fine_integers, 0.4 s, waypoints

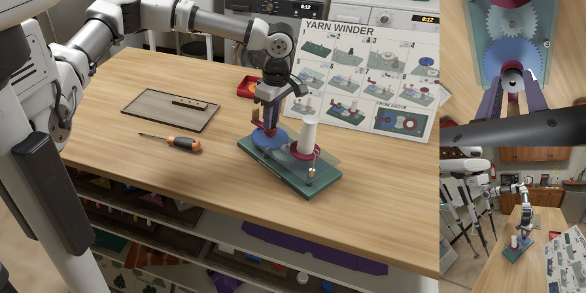R 695 -288 919, 0 0 -100, -95 32 0, 28. Base. Camera -60 -451 1470, 71 29 -64, 37 -93 -1
69470,-28766,91948,18360,-25473,-71,2847,0,0,0

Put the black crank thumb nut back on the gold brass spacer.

69492,-28871,91945,4623,-31053,-15,1863,-7,-7,0
